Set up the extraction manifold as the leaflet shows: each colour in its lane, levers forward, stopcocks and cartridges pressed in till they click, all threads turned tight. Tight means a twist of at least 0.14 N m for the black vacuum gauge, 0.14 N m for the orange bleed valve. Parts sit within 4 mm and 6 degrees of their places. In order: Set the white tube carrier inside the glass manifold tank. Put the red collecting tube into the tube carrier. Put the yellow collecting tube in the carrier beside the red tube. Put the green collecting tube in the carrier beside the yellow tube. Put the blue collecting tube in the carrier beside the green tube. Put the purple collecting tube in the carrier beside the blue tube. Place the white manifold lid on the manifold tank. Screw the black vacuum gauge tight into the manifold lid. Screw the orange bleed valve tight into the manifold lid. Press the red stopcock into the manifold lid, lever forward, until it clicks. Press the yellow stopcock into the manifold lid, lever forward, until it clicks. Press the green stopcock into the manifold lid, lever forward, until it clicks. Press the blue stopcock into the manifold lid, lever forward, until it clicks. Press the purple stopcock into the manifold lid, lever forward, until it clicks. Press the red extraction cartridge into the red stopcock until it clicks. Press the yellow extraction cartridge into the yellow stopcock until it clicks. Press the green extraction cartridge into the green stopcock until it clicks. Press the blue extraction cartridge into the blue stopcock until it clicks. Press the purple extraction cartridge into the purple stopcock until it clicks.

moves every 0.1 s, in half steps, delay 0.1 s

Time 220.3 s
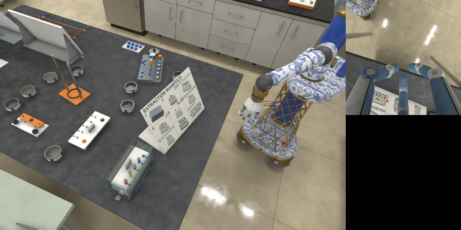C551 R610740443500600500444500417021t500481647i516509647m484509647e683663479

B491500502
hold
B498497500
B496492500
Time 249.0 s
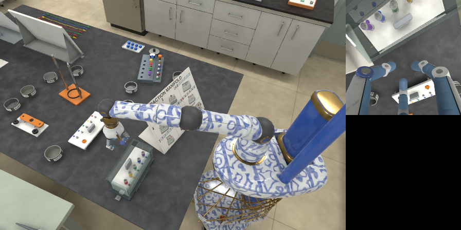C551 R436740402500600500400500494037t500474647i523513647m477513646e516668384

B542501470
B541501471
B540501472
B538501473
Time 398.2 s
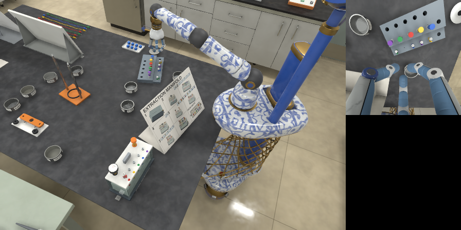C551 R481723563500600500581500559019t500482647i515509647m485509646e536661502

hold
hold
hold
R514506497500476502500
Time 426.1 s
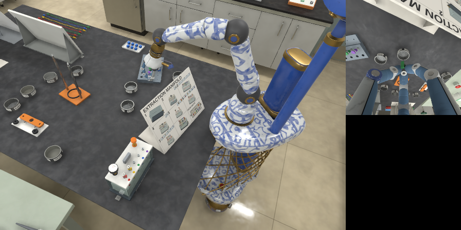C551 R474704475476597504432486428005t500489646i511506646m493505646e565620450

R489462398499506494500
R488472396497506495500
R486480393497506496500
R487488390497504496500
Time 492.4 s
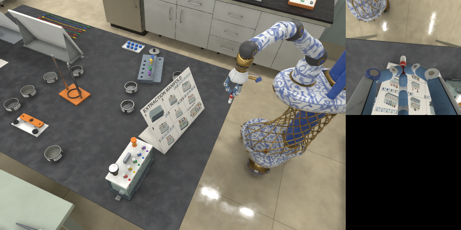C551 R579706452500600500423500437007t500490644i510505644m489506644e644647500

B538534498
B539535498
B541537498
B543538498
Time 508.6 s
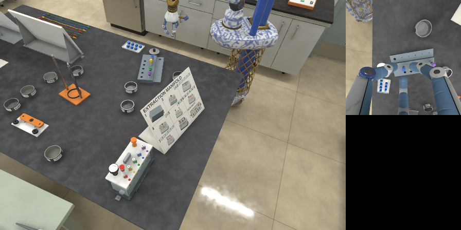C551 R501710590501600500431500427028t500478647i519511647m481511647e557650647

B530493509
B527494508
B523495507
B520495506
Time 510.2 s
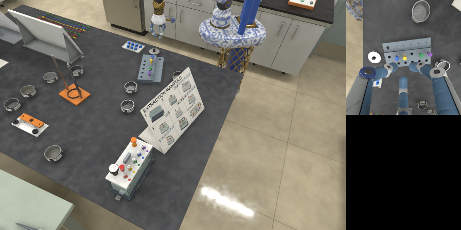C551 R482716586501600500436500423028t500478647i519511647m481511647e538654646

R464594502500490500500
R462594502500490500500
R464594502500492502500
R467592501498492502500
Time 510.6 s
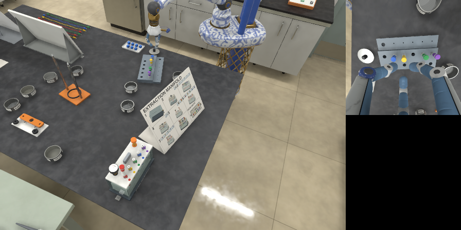C551 R475737587501600500441501419028t500478647i519511647m481511647e532667643

R478576501
R486554501
R494528499500498502500
hold
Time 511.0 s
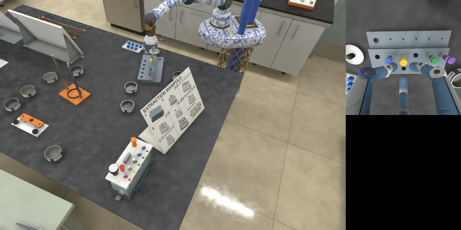C551 R470751587501600500444501417028t500478647i519511647m481511647e530675641

hold
R500498502
hold
R500502500
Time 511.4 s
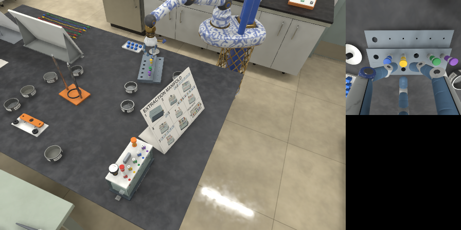C551 R470752587500600500444500417028t500478647i519511647m481511647e530674641

R500516500
R498532500
R498538500
R498536500
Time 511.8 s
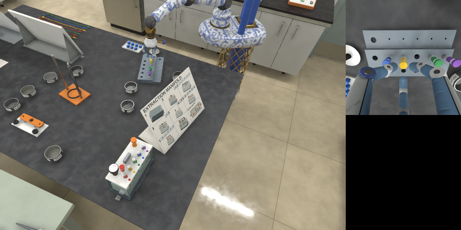C551 R470756587500600500444500417028t500478647i519511647m481511647e529677641

R500528500
R500520500
R500510500
hold
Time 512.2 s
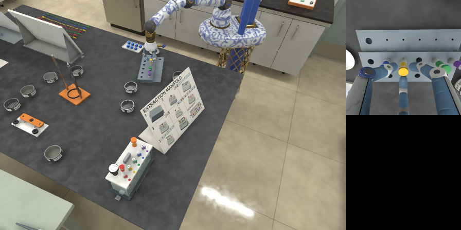C551 R470762587500600500444501417028t500478647i519511647m481511647e528680640

hold
Rt500505500i496498500m505497500
hold
Rt500505500i496497500m505497500
Rt500505500i496497500m505497500
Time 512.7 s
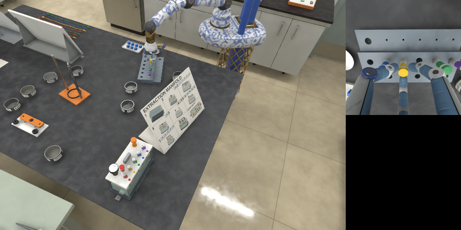C551 R470762587500600500444500417020t500482647i516510647m485509647e528680640

Rt500503500i498499500m503498500
Rt500506497i492495496m509495495
Rt500512493i484491490m516490489
Rt500517490i478487485m522487484
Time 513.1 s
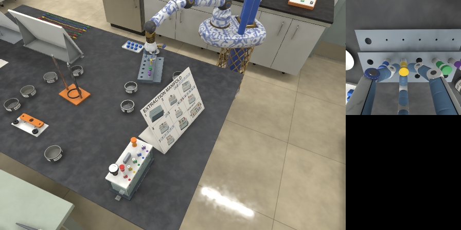C551 R470762587500600500444500417016t500484647i515508647m487508647e528680640

Ri478488486m520488486
Ri479489487m520489487
hold
hold
R502486500
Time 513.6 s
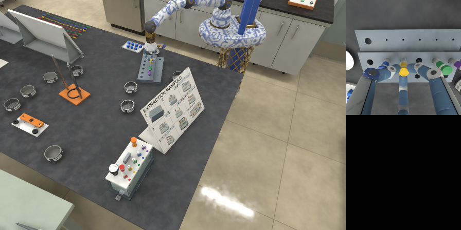C551 R470762587500600500444500417014t500485646i514508646m488507646e528680640

R502472500
R502456502
R500442502
R500422500
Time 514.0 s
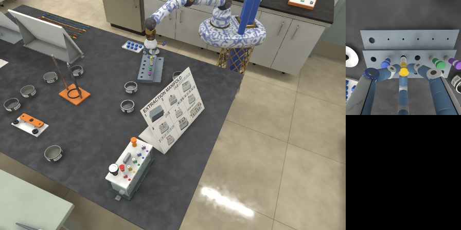C551 R470753587500600500444500417014t500485646i514508646m488507646e529675641

R504406501500500498500
R512398508500502498500
R520400516500504500500
R535408529500506500500e519418543
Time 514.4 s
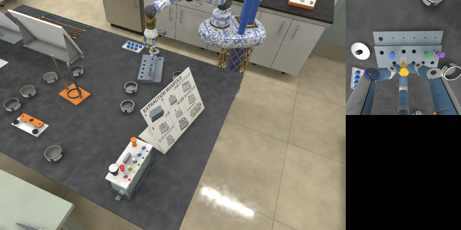C551 R472732589500600500443500418014t500485646i514508646m488507646e533664644

R551420540502510498500e531406559
R561428548502512498500e539402561
R563434546500512500500e547410558
R553448538500510498500
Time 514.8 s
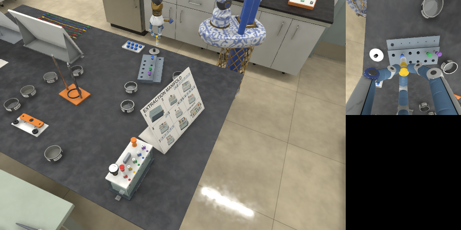C551 R484716598499600499437499423014t500485646i514508646m488507646e541643656

R539462529502508498500
R517482515
R505494505
hold
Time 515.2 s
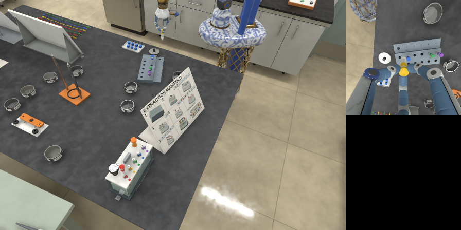C551 R489711601500600500434500425014t500485646i514508646m488507646e545637660

hold
hold
B497501500
Rt500515492i479488486m520490487 B492504499
B487507499
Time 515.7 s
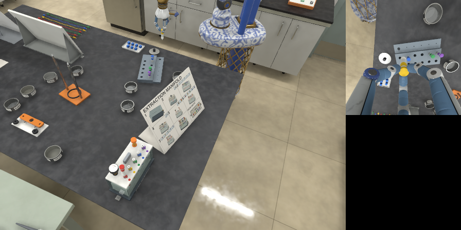C551 R489711601501600500434501425014t500485646i514508646m488507646e547638660

B481509499
B476511498
B471514497
B467516497
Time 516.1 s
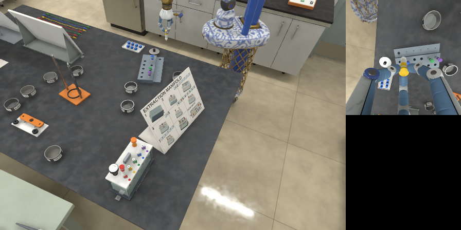C551 R499711600501600500434500425014t500485646i515508646m488507646e557638657

R502500500 B462518497
B458519497
B456521497
B454522496
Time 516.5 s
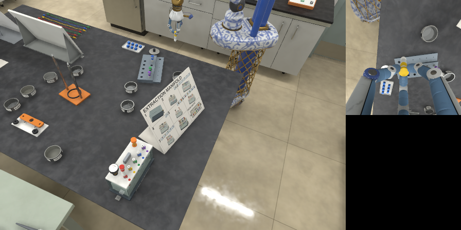C551 R516711596501600500433500426014t500485646i515508646m488507646e576638652

B451523496
B450524496
B450524496
B450523496
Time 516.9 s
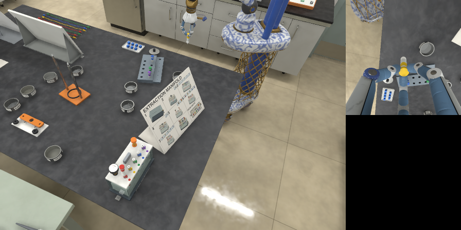C551 R538711591500600500432500427014t500485646i515508646m488507646e598638647

B451523496
B453523496
B455522497
B458520497
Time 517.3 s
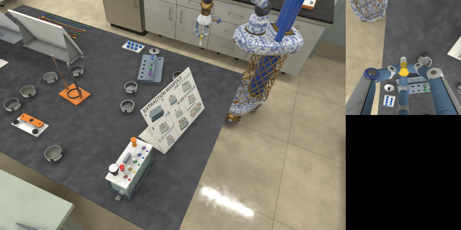C551 R559711585500600500431500427014t500485646i515508646m488507646e619638641

B461518497
B465516497
B469514497
B474512498
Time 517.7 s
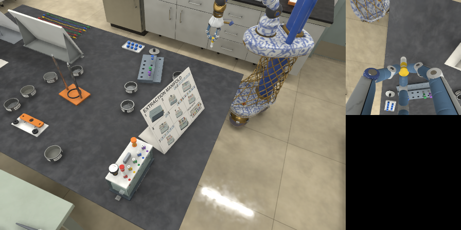C551 R575711581500600500431500428014t500485646i515508646m488507646e635638636

B480510499
B485508499
B491505499
hold
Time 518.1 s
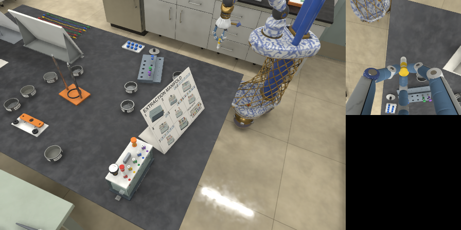C551 R583711579500600500430500428014t500485646i515508646m488507646e642638634

B499502500
B499506500
B498510500
B498515499
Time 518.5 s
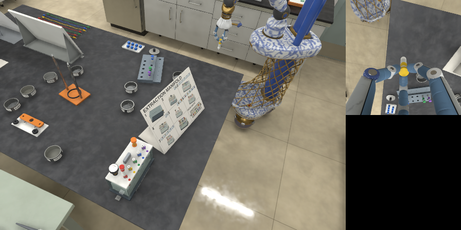C551 R584711577500600500430500428014t500485646i515508646m488507646e643638632

Rt501515492i478488486m519490488 B498519499
B497523499
B496527499
B496531499
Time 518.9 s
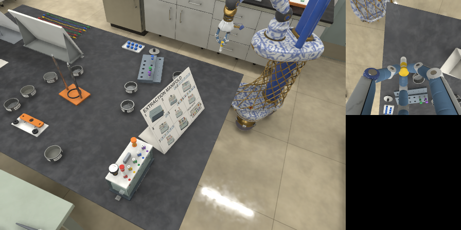C551 R586711569501600500430500429014t500485646i514508646m488507646e646638623

B495534499
B495537499
B495540499
B494543499
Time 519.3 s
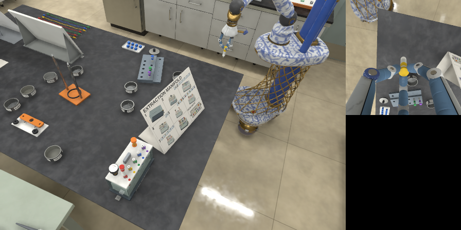C551 R590711555500600500430500429014t500485646i514508646m488507646e650638607

B493545499
B493547499
B494549499
B494549498
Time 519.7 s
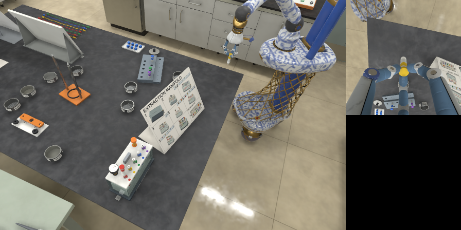C551 R595711536500600500430500429014t500485646i514508646m488507646e655638588

B493549498
B493550499
B493550499
B493549498
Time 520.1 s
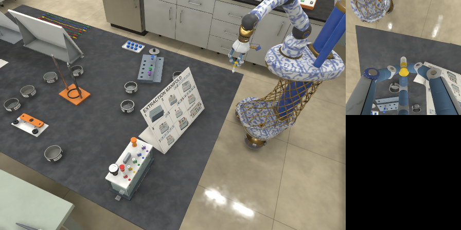C551 R600711515500600500429500429014t500485646i514508646m488507646e660638567

B493548498
B493546499
B494545499
B494543499
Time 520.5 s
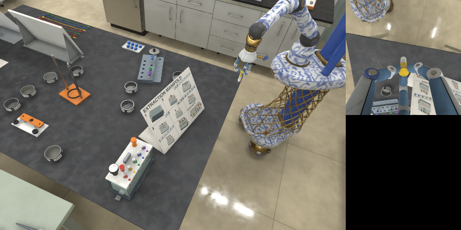C551 R605711496501600500429500430014t500485646i514508646m488507646e665638548

B495540499
B495537499
B495534499
B496530499
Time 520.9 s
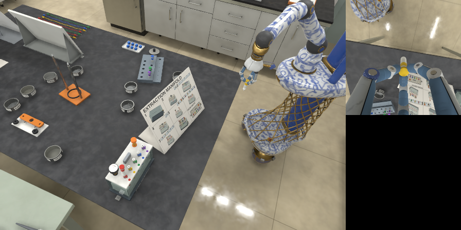C551 R608711480501600500429500430014t500485646i514508646m488507646e669638532

B496526499
B497523499
B497519500
B498515500
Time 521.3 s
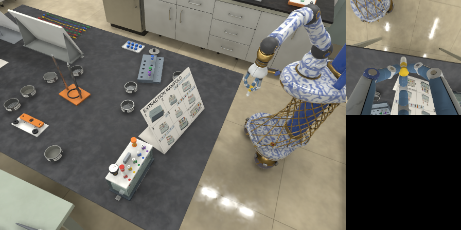C551 R611711469500600500429500430014t500485646i514508646m488507646e671638522

Rt501515492i477489485 B499510500
B499505500
Rt501515492 B500502500
B503503499
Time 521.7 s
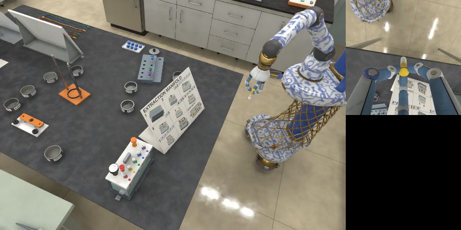C551 R612711466501600500429501430014t500485646i514509646m487507646e672638520

B506505498
B509508498
B513511498
B516513497
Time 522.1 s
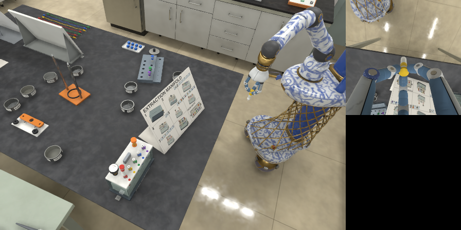C551 R609711463500600500428500430014t500485646i514509646m487507646e668638516

B519516496
B522519496
B526522495
B529524495
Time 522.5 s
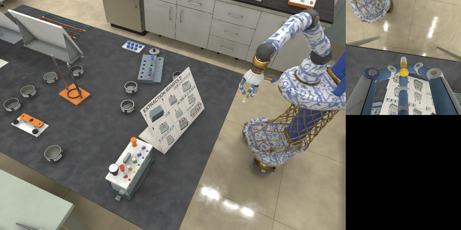C551 R600711457500600500427500431014t500485646i514509646m487507646e660638508

Rt501515492i478487486m520491489 B531527494
B533529494
B535531493
B538532493
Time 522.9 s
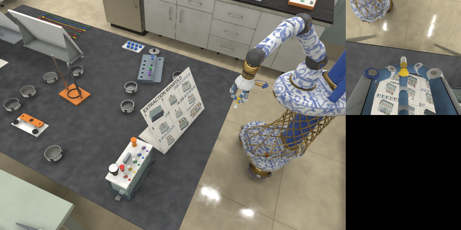C551 R586711446500600500426500432015t500485646i514508646m487507646e646638496

B540534492
B542535492
B543537492
B544538492
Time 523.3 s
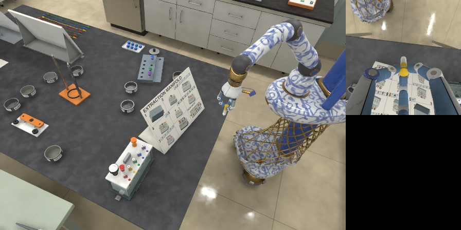C551 R568711433500600500425500434015t500485646i514508646m487507646e629638482

B545539491
B546539491
B547540491
B547540491
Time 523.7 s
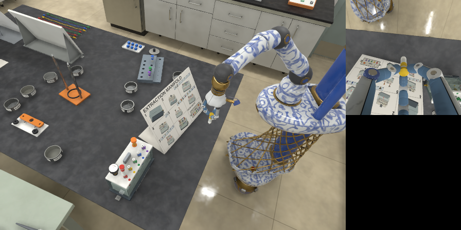C551 R547711419501600500423500436015t500485646i514508646m487507646e609638466

B546540491
B546540491
B546539491
B545538492
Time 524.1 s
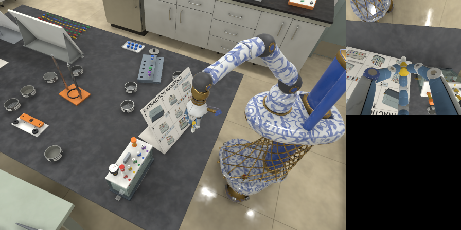C551 R526711406500600500421500438015t500485646i514508646m487507646e589638451

B544538492
B543537492
B542535492
B540534492
